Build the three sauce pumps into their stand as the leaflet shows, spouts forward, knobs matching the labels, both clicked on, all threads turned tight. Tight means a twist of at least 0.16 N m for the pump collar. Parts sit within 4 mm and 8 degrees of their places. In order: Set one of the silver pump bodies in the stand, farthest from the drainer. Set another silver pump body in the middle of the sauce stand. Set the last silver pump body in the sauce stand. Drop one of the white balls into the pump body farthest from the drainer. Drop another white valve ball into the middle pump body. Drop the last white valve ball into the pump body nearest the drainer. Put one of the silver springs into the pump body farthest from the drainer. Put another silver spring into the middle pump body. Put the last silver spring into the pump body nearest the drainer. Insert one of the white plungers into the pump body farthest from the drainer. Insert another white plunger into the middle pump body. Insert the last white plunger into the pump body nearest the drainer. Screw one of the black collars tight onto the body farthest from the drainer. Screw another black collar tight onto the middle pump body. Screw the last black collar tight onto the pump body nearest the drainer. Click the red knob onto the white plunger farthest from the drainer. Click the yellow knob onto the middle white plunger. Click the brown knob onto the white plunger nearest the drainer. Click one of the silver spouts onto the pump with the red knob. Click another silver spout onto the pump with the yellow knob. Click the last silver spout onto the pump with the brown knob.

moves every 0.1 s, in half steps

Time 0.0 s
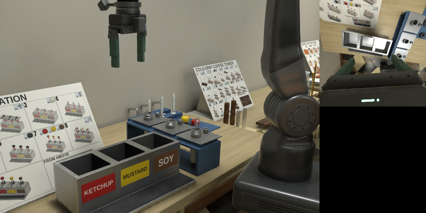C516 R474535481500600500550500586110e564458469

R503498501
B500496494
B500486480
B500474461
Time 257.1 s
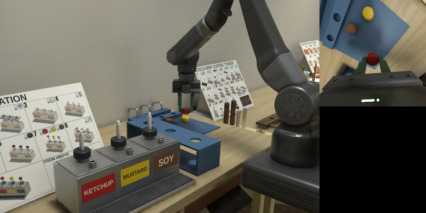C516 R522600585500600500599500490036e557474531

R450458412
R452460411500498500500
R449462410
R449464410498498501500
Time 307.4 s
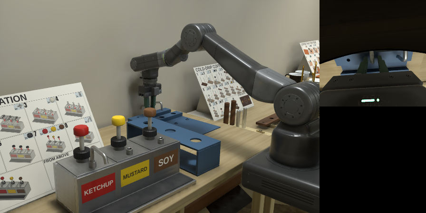C516 R486616637500600500569500572029e532523564

hold
R502498499500500500471
hold
hold
hold
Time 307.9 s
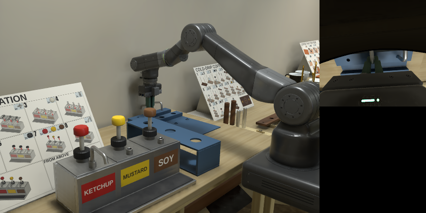C516 R486616637500600500569500572009e532523564

R500498497
hold
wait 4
R502498496
hold
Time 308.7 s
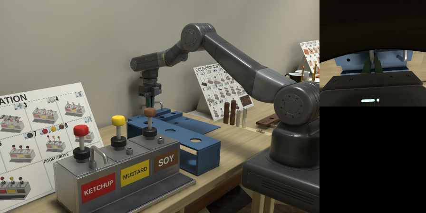C516 R486616637500600500569500572009e532523564

hold
R500498497
hold
R500498497501500502500
R503496498506500508500
R503490498511500512500
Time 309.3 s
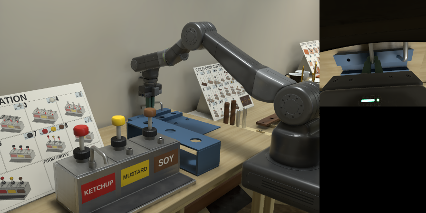C516 R486616636499600501569500572009e533520563

R503474498510500510500
R500454497
R501426494500498500500
R499406486500492500500
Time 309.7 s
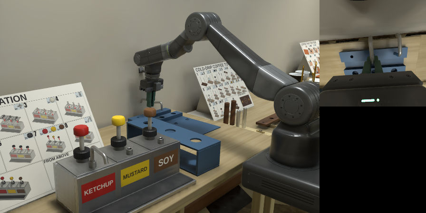C516 R486607636494600506569500572009e535512560

R496408452500474500500
R495426418500456500500
R491442399500444500500
R490450394500442500500
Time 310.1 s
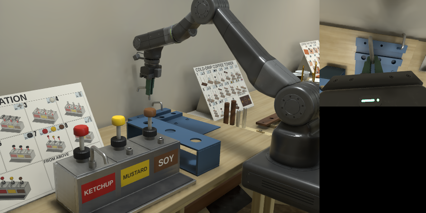C516 R485591621492600504545500589009e539496549

R492454393499440498500
R493454392499440498500
R492456390497440500500
R492458390498440501500
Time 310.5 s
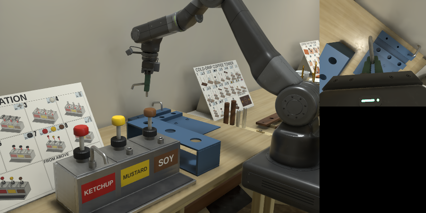C516 R482581598491600500502500600009e543483535

R493460392500438500500
R493460389500438500500
R493460389500438500500
R492462390498440501500
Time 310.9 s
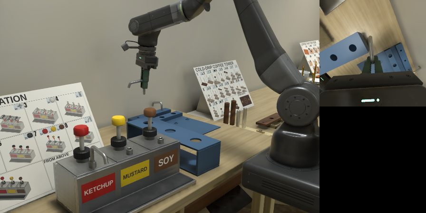C516 R481573575492600497457499590009e548474521

R493462392497440500500
R495464391499438498500
R493464389500438500500
R493464389500438500500
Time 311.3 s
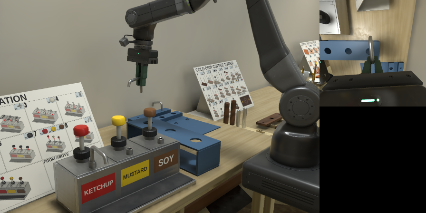C516 R479565551495600493421500562009e553469510

R495466391498438501500
R496468390497438500500
R496468390498438501500
R493468389500438500500
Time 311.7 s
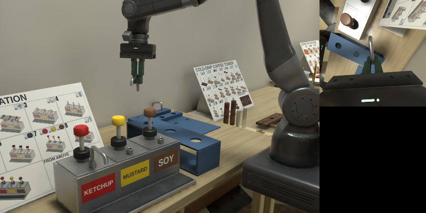C516 R477558527498600491402500520009e558465500

R493468389500438500500
R495472391497438500500
R496474390497436500500
R496474390498436501500
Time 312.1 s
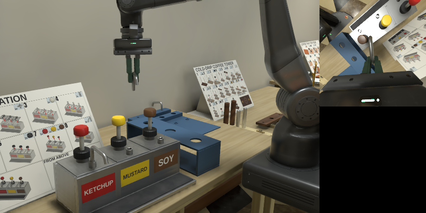C516 R475552503503600491404500473009e560464492

R495476388500438500500
R495480388500442500500
R495488388498458501500
R497500394498476501500
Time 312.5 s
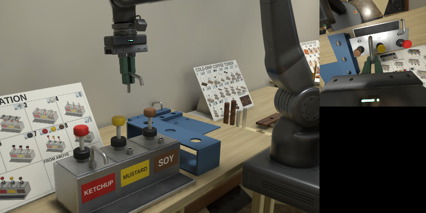C516 R474549479506600494423500436009e560464483

R500536417
R502572446
R505596474
R507600490
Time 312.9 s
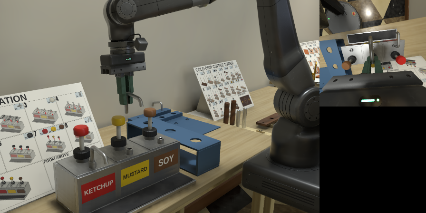C516 R474562465506600494426500433009e555467478

R508582497
R506556498
R504526499
hold
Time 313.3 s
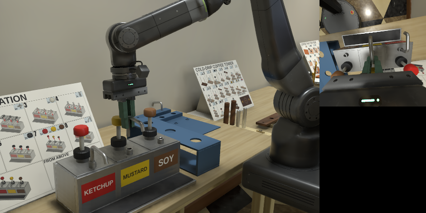C516 R475575465506600493425500433009e551469476

R503498500
hold
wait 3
R502500503
hold
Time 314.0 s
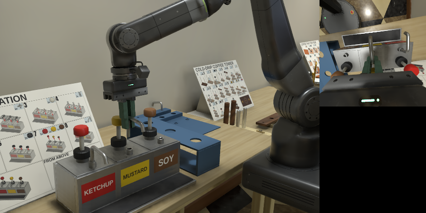C516 R475575465506600493425500434009e551469476

hold
R501498502
hold
R501500502
R503504500500498500500
R503512500
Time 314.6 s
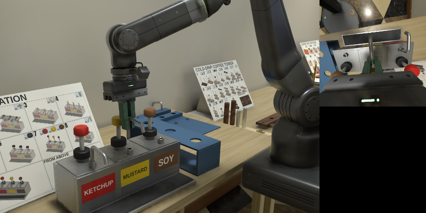C516 R475576465506600493426500433009e551469476

R503522500
R503530500
R503532500
R501530502
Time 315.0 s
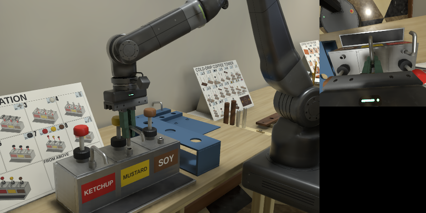C516 R475583465506600494426500433009e548471475

R501526502
R503522500
R501524502
R501524502
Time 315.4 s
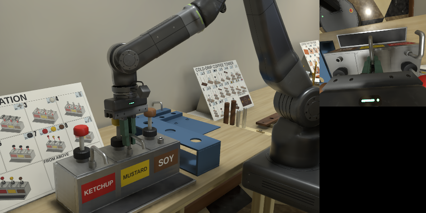C516 R475588465506600494426500433009e545473474

R501520502
R498520501
hold
hold
R498508501
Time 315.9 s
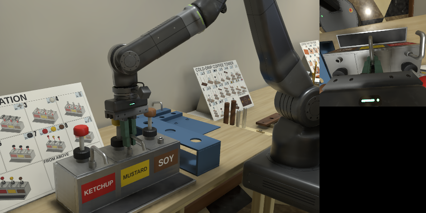C516 R475588465506600493426500433009e545473474

R500500503500500500517
R500496503
hold
hold
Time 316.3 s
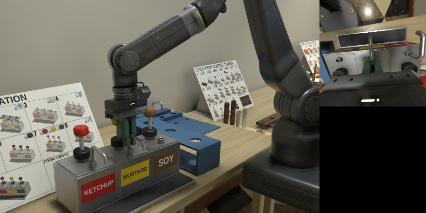C516 R475588465506600493426500433015e545473474

hold
hold
hold
hold
R500480500
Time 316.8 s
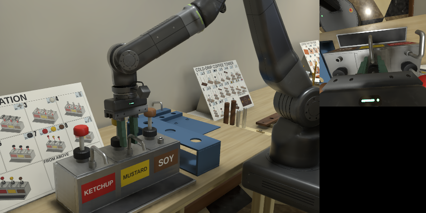C516 R475588465506600494426500433026e545473474

R500456500
R503424500
R504402505500502500500
R505400526500514500500
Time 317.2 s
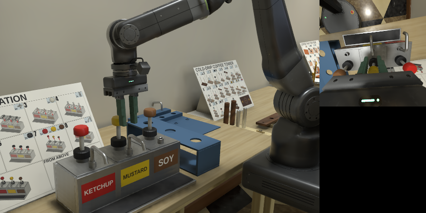C516 R475570466505600493425500434026e552469477

R508412554500528500500
R510438583500542500500
R514464600502552499503
R515484612502556499500
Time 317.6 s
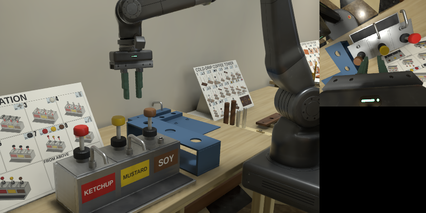C516 R477559481504600492410500457026e560464484

R516496613503558500500
R516502613503558500500
R515506612503558500500
R515510612503556500500
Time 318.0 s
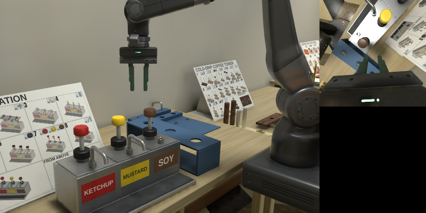C516 R480560508500600493400500505029e562463492

R515514612503556500500
R516516613503558500500
R518518612502558499500
R517520611503556498500
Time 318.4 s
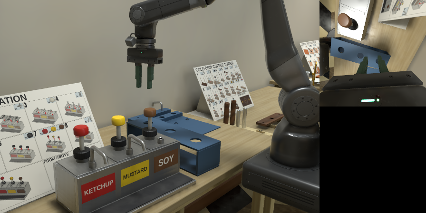C516 R483563533498600494411501546029e561464500

R515522609503556498500
R515522609503556500500
R517524611503556500500
R517524611502556499500
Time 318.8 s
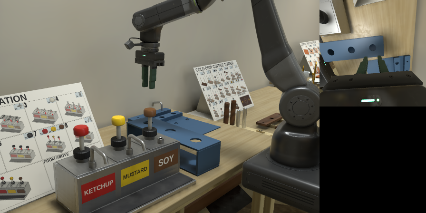C516 R486569557497600497438500578029e556467509

R515526609502556499500
R517528608503556498500
R519528607503556498500
R517528608502556499500
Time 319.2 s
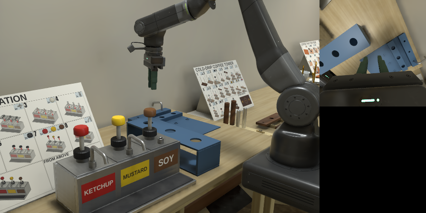C516 R489574577497600499471500596029e551473522

R517530608502556499500
R516532606502554499500
R517532605502554499500
R516532606500556497500
